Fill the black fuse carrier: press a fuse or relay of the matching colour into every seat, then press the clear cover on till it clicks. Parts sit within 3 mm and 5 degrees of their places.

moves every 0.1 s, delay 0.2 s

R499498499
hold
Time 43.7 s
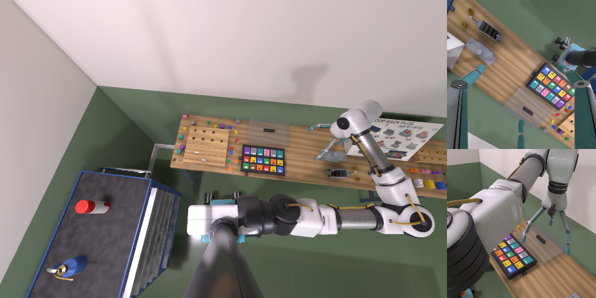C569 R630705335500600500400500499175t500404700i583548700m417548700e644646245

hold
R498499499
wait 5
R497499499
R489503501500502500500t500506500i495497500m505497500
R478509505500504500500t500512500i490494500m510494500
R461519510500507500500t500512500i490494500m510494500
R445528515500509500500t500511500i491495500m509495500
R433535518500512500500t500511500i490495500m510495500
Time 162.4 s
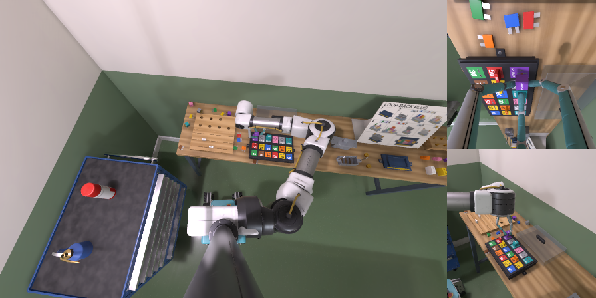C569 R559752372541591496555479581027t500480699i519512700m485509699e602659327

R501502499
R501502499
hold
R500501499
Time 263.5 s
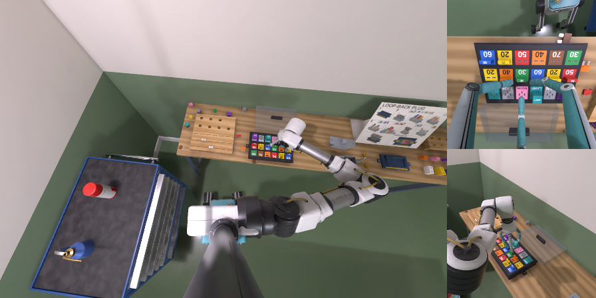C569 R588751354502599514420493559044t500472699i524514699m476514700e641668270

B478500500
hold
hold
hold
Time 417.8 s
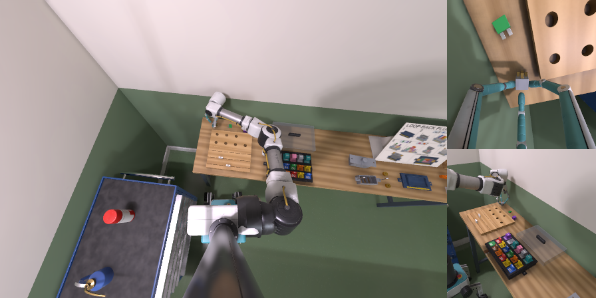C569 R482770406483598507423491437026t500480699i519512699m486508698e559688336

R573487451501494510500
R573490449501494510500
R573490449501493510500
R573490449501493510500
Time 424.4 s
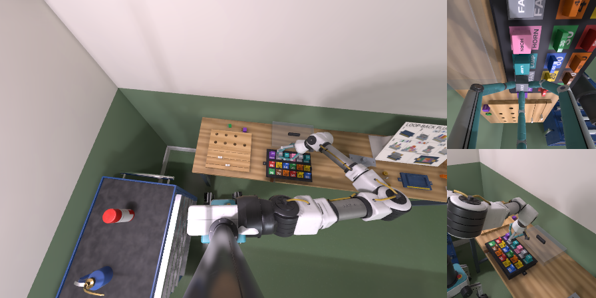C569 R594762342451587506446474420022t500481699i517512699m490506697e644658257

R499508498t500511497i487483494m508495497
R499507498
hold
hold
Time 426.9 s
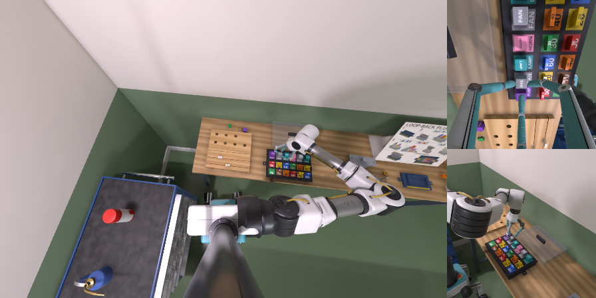C569 R594759342486599502440493420033t500477699i520512699m481511699e644661261

hold
R498500499t500505500i496497500m504498500
R498501499t500511500i491495500m509495500
R498502498t500509498i489494497m511493497
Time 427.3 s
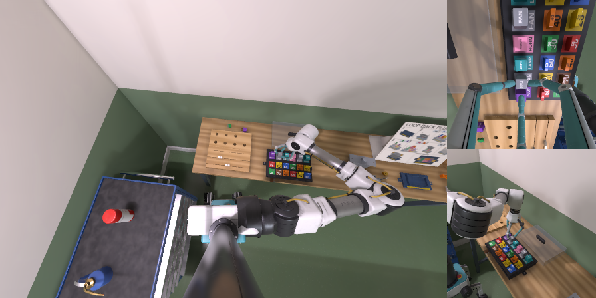C569 R594759342486599502440493420035t500476699i521512699m480512699e644661261

R498501498t500501500i499500500m500500501
R498501498t500501501i499499501m501500501
Rt500512497i487492496m513493496
R499504499t500501500i500500501m502499500
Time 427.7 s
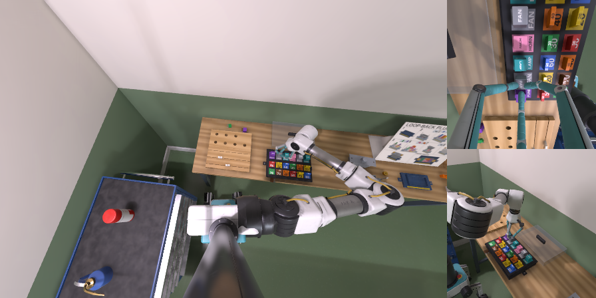C569 R594760341486599502440493420018t500484699i513508698m487507699e644661261

R500509500t500498501i502502501
R500513500
R500517499t500495502i504503502
R499517498t500494502i505503503
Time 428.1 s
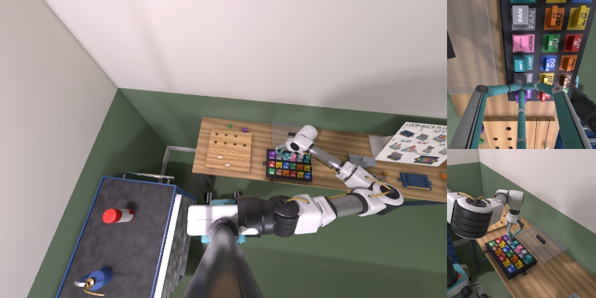C569 R594760342486599502440494420007t500491698i508504697m490506699e644662262

R499516497499499500500t500493503i506503504
Rt500490504i507502504
Rt500489505i508502505
Rt500488505i509503505
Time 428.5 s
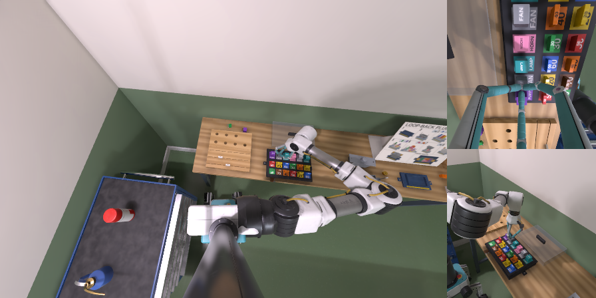C568 R595762343487599503440494420007t500493697i507506697m489507699e645662263

Rt500487505i510503505
R500506498t500479505i517507505m495503500
R499495499t500470505i525511505m490506500
R491488506499510499500t500464504i530515505m488507500
R475487519497526498500t500471502i527513503e495509523
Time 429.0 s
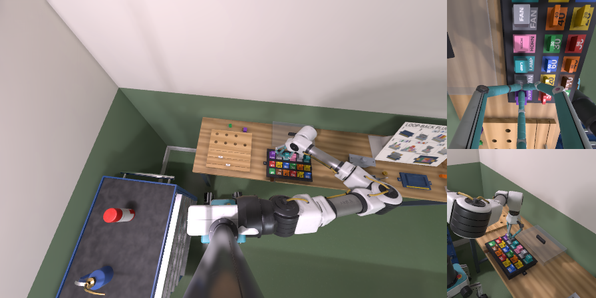C568 R595762343487599503441494420008t500492697i507505697m487507699e645662263

R456487532496543497500t500503498i500501498e488521544
R443493542495555495500t500514498i490496497
R437499546495562495500t500514499i488495498
R436502547496565494500t500506499
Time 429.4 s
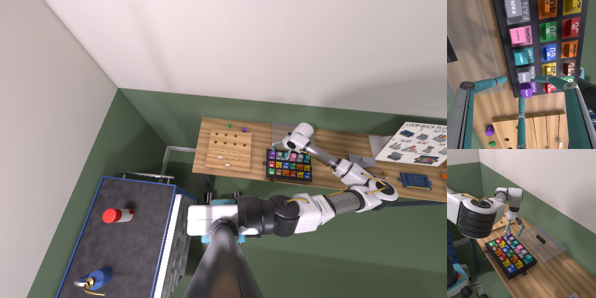C569 R588759347489599503424493435062t500458701i537519702m476514699e642665268

R436503547497566495500
R436503547499566495500
R436503547500567495500
R436504546501567494500e439527560
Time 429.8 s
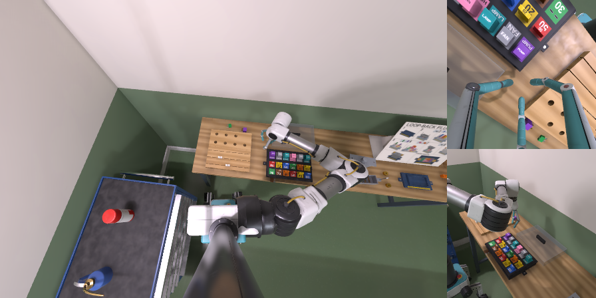C569 R567759364498600502400497509044t500472699i525514700m476514699e627680297

R436504546502567494500
R437504546504566494500
R437504547505566494500
R437504547507566494500
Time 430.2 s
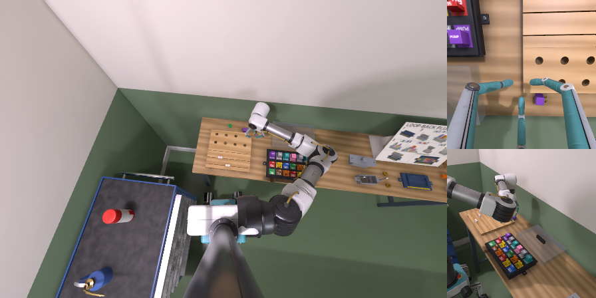C569 R550761377504600501427502568044t500472699i525514700m476514699e612687312

R438504545508564495500
R440504543509562495500e417506530
R450506535508552495500
R465511525507537496500
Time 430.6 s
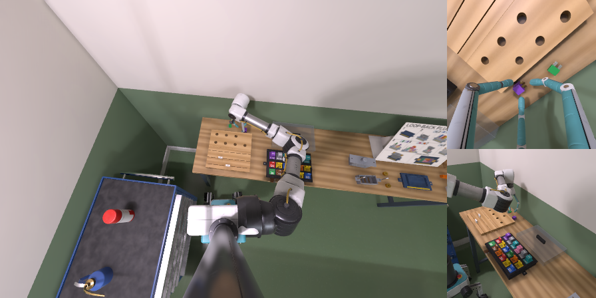C569 R530763393512599501492500600044t500472699i525514700m476514699e585694326

R480513514505521498500
R492510505
hold
hold
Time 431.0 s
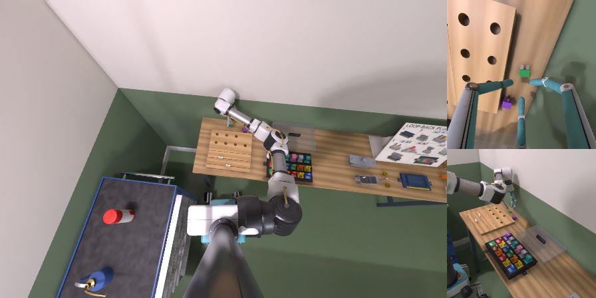C569 R518766403517599500539493592044t500472699i525514700m476514699e566695332

R499499499
hold
R498500499
R498505499
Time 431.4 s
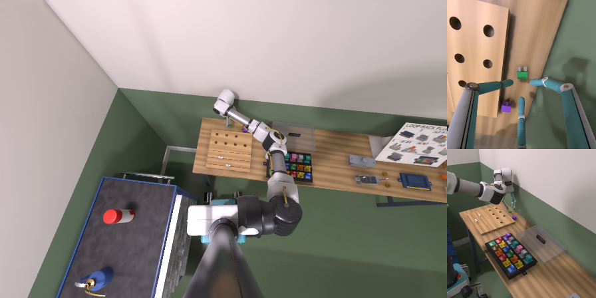C569 R518768403517599501542492591044t500472699i525514700m476514699e565696332

R499512499
R499518499500500499500
R499522499
R499521499
R499519499
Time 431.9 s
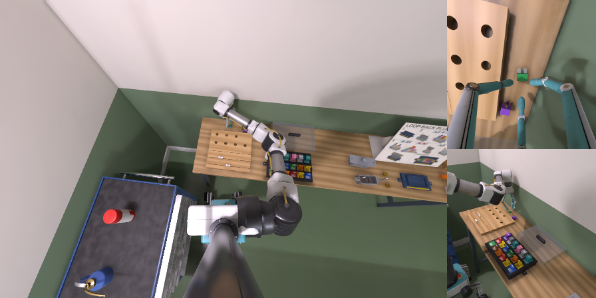C569 R517772403517598501542492591044t500472699i525514700m476514699e563697331

R499512499
hold
hold
hold
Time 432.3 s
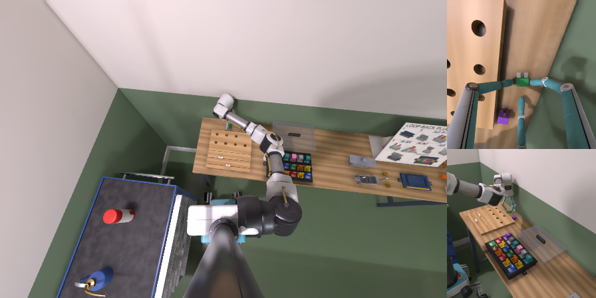C569 R517777403518598501542491591044t500472699i524514699m476514699e562699331

Rt500502500i499499500m502499500
Rt500504500i497498500m504497500
hold
R501500498t500504500i497497500m504498500
R501500498t500504500i497498500m503499500
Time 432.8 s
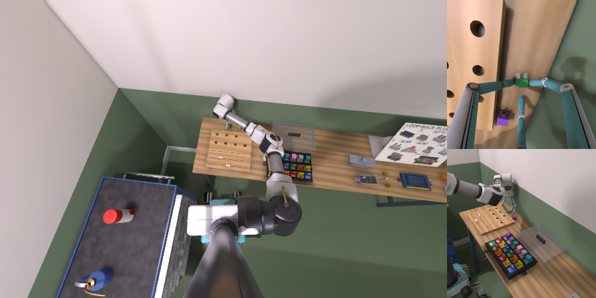C569 R517778404517598502541491591038t500475699i522514699m478512699e562699331

Rt500499500i501500500m501500500
Rt500503499i495497499m505497498
hold
R500498499
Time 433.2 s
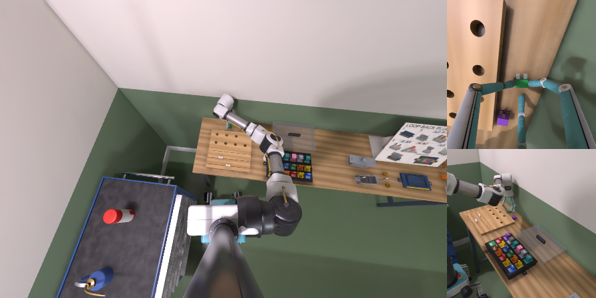C569 R517778404517598502541491591033t500477699i521512699m481511699e562699331

R499494499
Rt500503500i498496500
R498498499
R499502498
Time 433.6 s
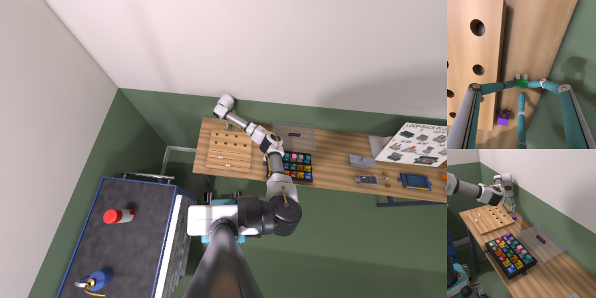C569 R518778403518598501541491591028t500478699i518512699m486508698e562699331

Rt500504499i496495498m502499500
hold
hold
hold
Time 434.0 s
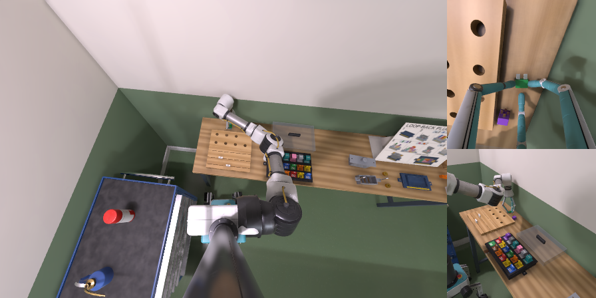C569 R517778403518598501541491591027t500478699i519512699m486508697e562699331

Rt500503499i497496499
Rt500501500i499499500
Rt500499500i501500500m499500500
Rt500498500i501501500m498501500
Rt500498500i502501500
Rt500497500i503501500m497502500
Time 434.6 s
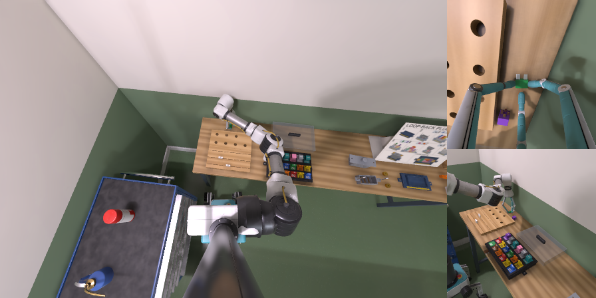C569 R517778403518598501541491591027t500478699i519513699m487507697e562699331

Rt500494500i506503500m493504500
Rt500492500i508503500m491505501
Rt500492501i508503501m492505502
Ri506502501
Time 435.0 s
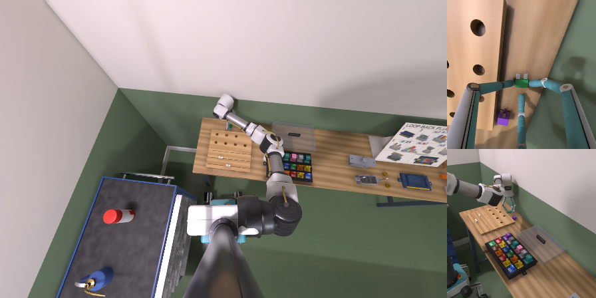C569 R517778403518598501541491591038t500473699i523514699m481511698e562699331

Rt500496501i505502501m497501501
Rt500501500i500499500m501499500
R499500499t500507498i491495498m509495497
Rt500514497i483490496m517491495
Rt500516496i480488494m518490494
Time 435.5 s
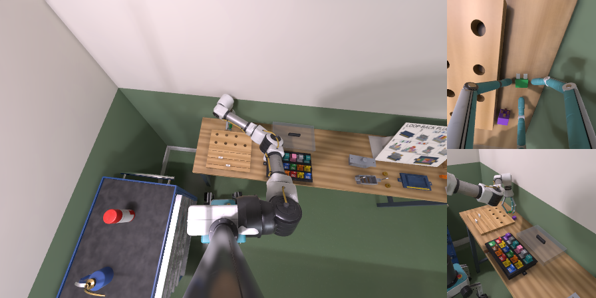C569 R517778403517598501541491591043t500471699i525515699m478513699e562699331

Rt500494502i507504503m490506503
Rt500491503i512504504
Rt500490502i514504503
Rt500494501
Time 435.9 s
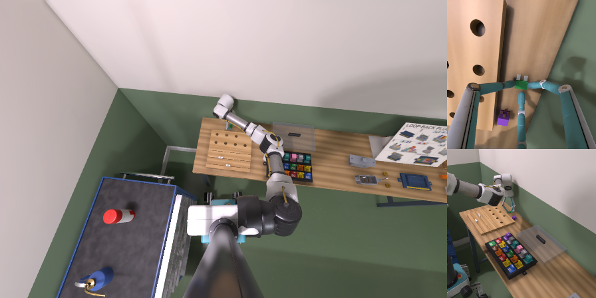C569 R517778403518598501541491591033t500475698i519513698m483510698e562699331

R499496499t500498501i504501501m500499500
R499489499t500505499i494496499m506496499
R499478499t500515496i481489495m517490495
R499465499t500524492i471483489m527485490e508486507
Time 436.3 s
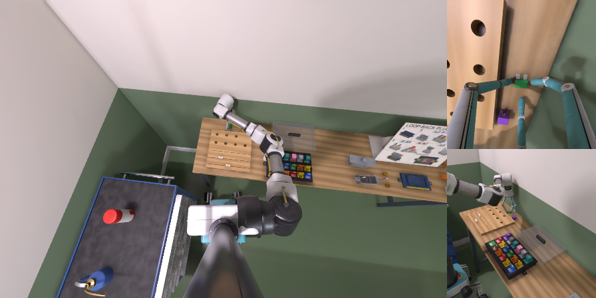C569 R517777403518598501541491591046t500470700i526515700m476513699e562699331

R499466499t500497501i506503501m494504501
R499478499m484509505
Ri517511506
hold
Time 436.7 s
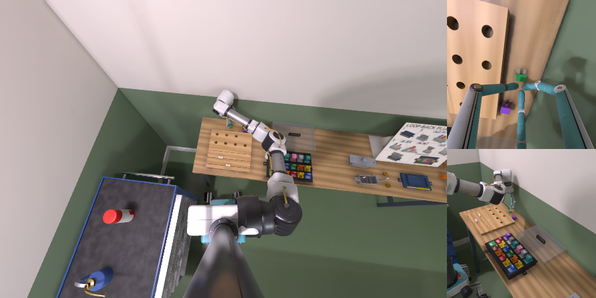C569 R517767404518598502541491591032t500476698i519510698m481511698e565695332

hold
R499493499
R500487499
R500491499
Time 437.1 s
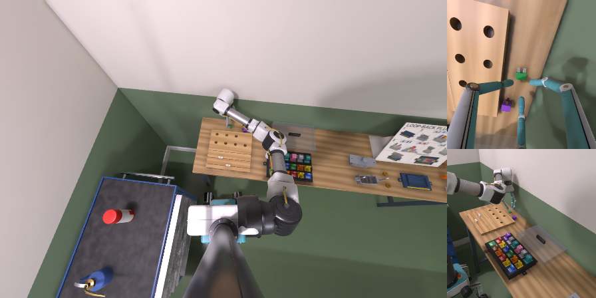C569 R517766403518598501541491591042t500473699i524514700m476513699e565695332

R500503498
R499510498
R499509498
hold
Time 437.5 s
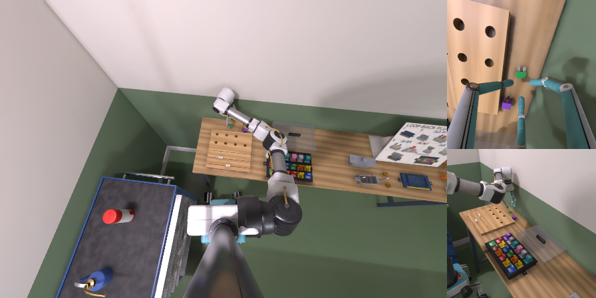C569 R518765403518598501542491591042t500473699i524514700m476513699e565694333

hold
R499499499
hold
R499501499500501499500
R498505498501503495500
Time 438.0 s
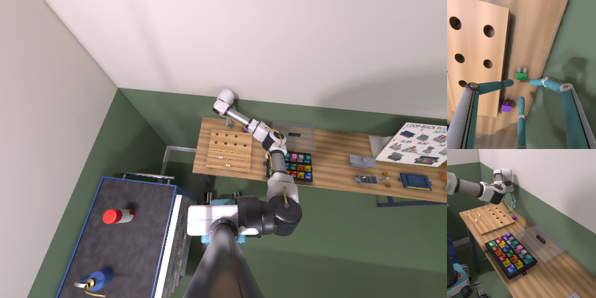C569 R517767403518598501541491591042t500473699i524514700m476513699e565695332

R498512497501505491500
R497519497501507487500
R497522497501508487500
R497521498501506490500
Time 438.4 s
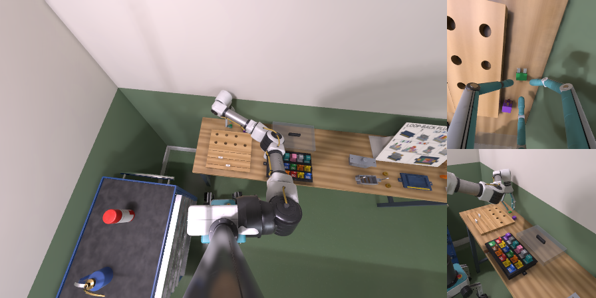C569 R517770403525597501545488589042t500473699i524514700m476513699e559696333

R498518498501503494500
hold
R500505498
hold
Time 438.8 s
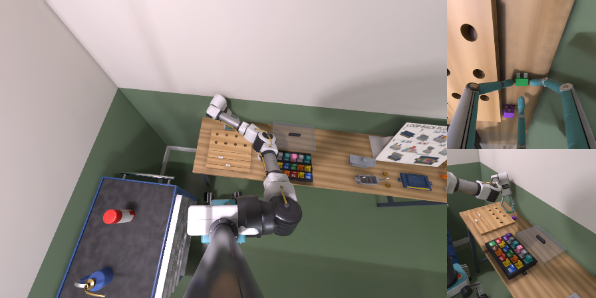C569 R518776402534594500548483586042t500473699i524514700m476513699e553697332

hold
R502501499t500503500i497497500m503499500
Ri496497500m504498500
Rt500504500i496497500
Rt500503500i497498500m503498500
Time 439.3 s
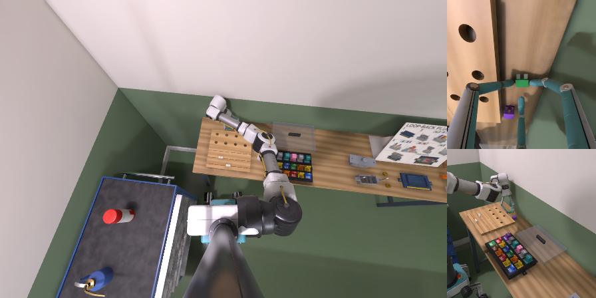C569 R518776403534594500548483586041t500473699i523514699m477513699e553698333

Rt500500501
Rt500502500i495496499m504497499
hold
Rt500504499i495496498m504498499
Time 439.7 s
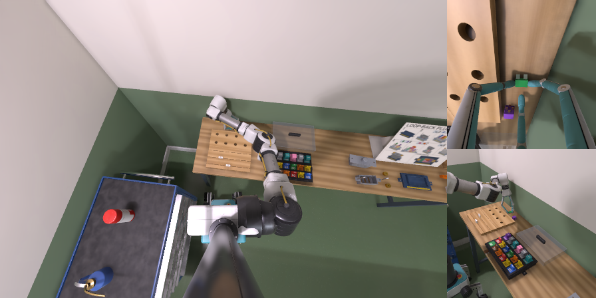C569 R518777403534594500548483586032t500477699i519512699m481511699e553698332

R501498498
R500494498
R499494499i497495499
R498498499
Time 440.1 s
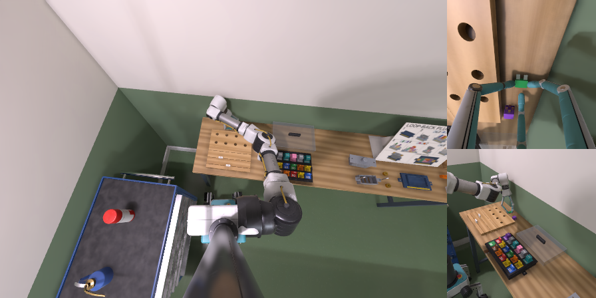C569 R519777403534594500548483586027t500477699i517512699m486508698e553698332

R497502499
R498503499
hold
hold
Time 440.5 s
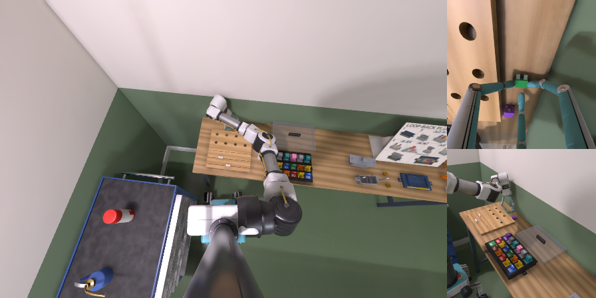C569 R518776403534594500548483586027t500477699i517512699m486508698e553698332

Rt500503500i498496499
Rt500501500i499499500
Rt500499500i501500500m499500500
Rt500498500i501501500m499501500
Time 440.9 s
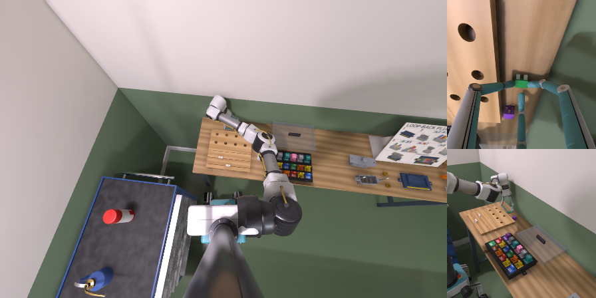C569 R518777403534594500548483586028t500477699i517512699m486508698e552698332

Rt500497500i502501500m498501500
Rt500496500i502501500m497502500
Rt500493500i506502499m493504500
Rt500492501i506502500m492505501
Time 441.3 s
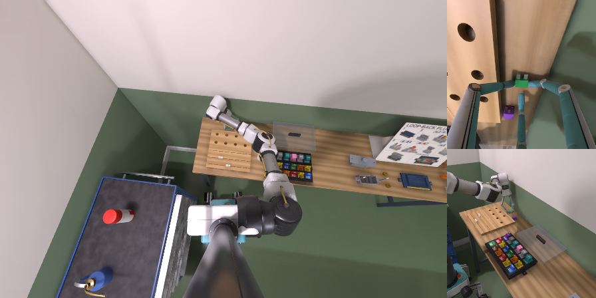C569 R518777403534594500548483586031t500476699i519513699m484509698e552698332

Rt500492501m493504501
R499500498t500492501i502500501
Rt500493501i502500500
Rt500494501i502500500
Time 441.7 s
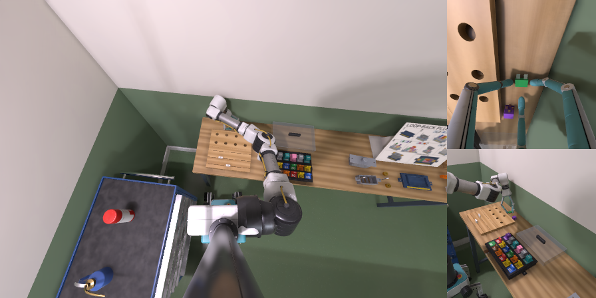C569 R518776403534594500548483586046t500470699i525515699m475514699e552698332

Rt500499501i499498500m502499500
R499500498t500506499i491494498m508495498
Rt500512498i484490496m516491496
Rt500500501i503502501m496502501
Ri509505502
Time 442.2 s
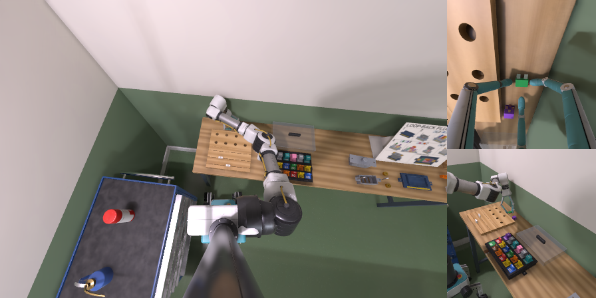C569 R518776403534594500548483586036t500472698i520511698m480511698e552698332

Rt500494502i511505502
Rt500494501
R499496499t500497501i501500501m501500500
R499489499
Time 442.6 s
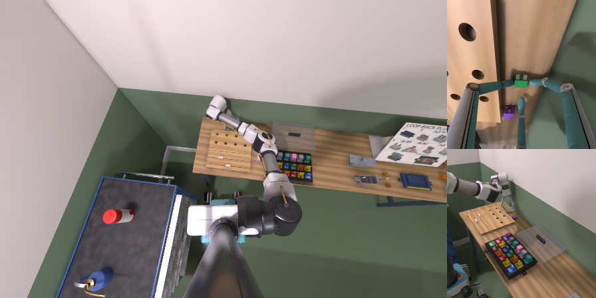C569 R518776403534594500548483586044t500473699i524515699m475514699e552698332

R499478499t500504499i496497499m505497499e505490505
R499466499t500502499i499499499m501499500e508485507
R499466499
R499479499
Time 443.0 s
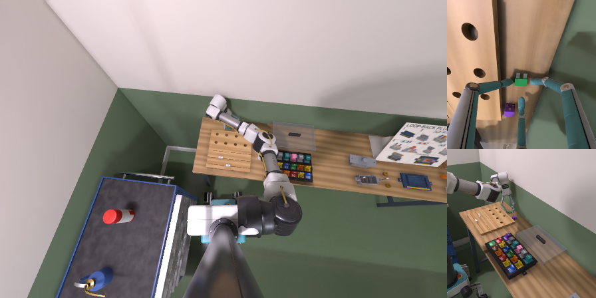C569 R518774402534594500548483586044t500471700i525514700m476514699e553697332

R500493499
hold
R499500499
hold
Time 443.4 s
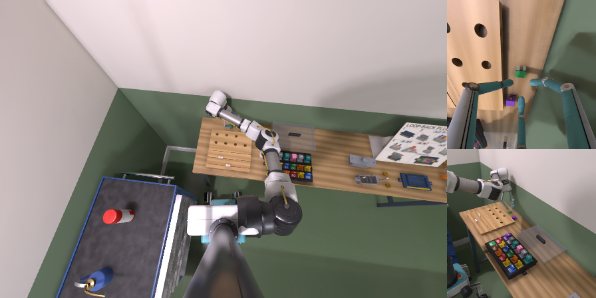C569 R518766403534594500548483586043t500472699i525514699m477514699e555694334

hold
R501504497500502504500t500501500i498499500m502499500
R503511496500505508500t500507499i490495498m510494498
R506518495500507512500t500501500i498499500m503498499
R506522495500508514500i502501501m497502501
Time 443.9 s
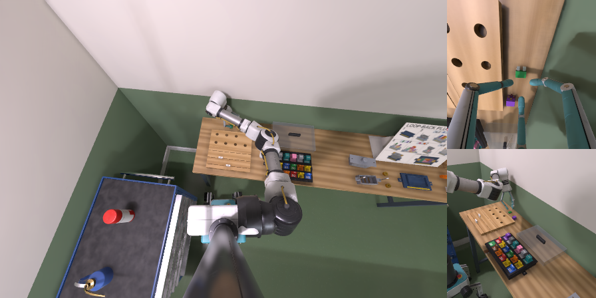C569 R518767402533594500548483586042t500472699i524514699m477513699e556694334

R504523495500506511500t500497501
R502520497
R499513498
hold
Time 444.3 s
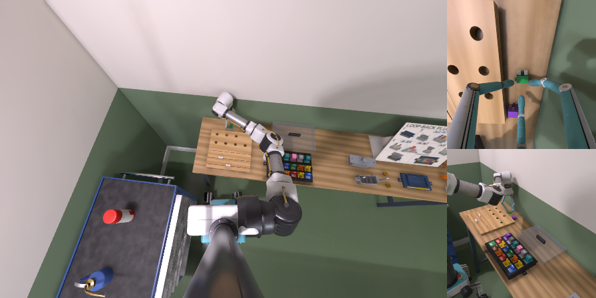C569 R519774401520598498557490582040t500473699i523513699m478513700e562699331

hold
hold
Rt500503500i498498500m503498499
Rt500505500i496497500m505497499
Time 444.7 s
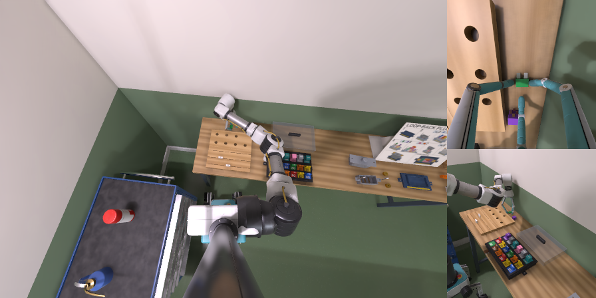C569 R519777401518598498558492581040t500474699i522513699m477513700e562700330

Rt500505500
Rt500502499
Rt500504499i496497499m504498499
Rt500504499i495496499m504497499
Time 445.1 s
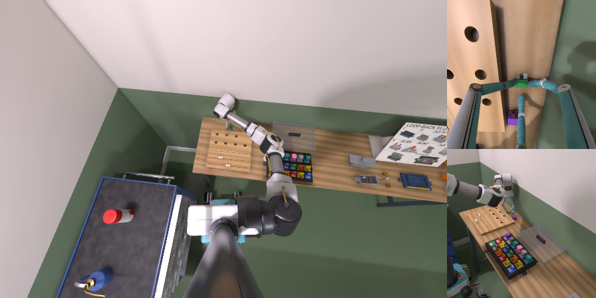C569 R519777401518598498558492581032t500478699i520512699m482511699e563700330

R500500498500500500500
Rm502499500
hold
Ri496495499
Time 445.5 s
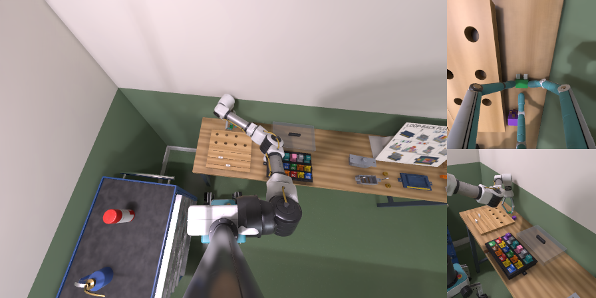C569 R519777401517598498558492581028t500478699i518512699m486508698e563700330

hold
R500498499
R500494499
hold
R499498499
R499502499501500500500
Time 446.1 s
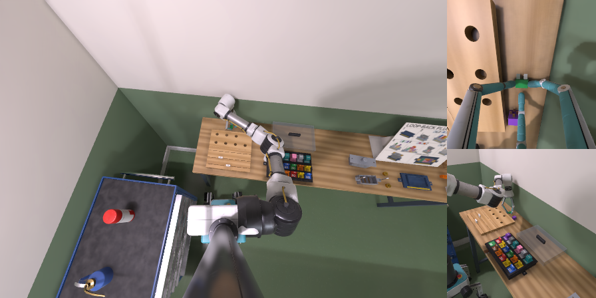C569 R519777401517598498558492581027t500478699i518512699m486508698e563700330

R499503499
hold
hold
hold
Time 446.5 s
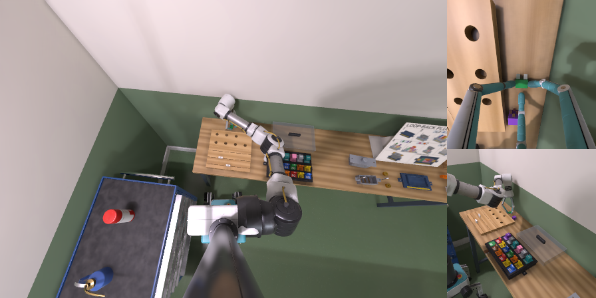C569 R519777401517598498558491581027t500478699i518512699m486508698e563701330

hold
Rt500502500i499497500
Rt500501500i500500501
Rt500499500i501501500m499501500
Rt500498500i502501500m498501500
Rt500497500i503501500m497502500
Rt500497500i503501500m497502500
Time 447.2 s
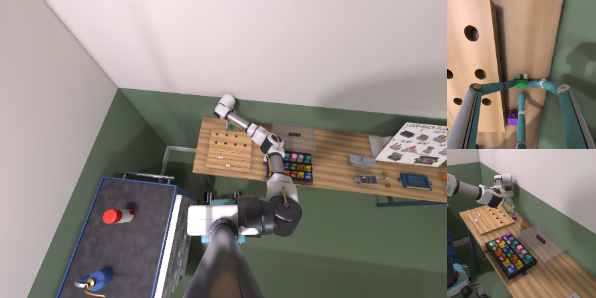C569 R519777401517599499558491581028t500477699i518513700m486508698e563701330

Rt500493500i506502500m493504500
Rt500493500i507502500m493504501
Rt500493500i507502500m494503501
Rt500495501i506501501
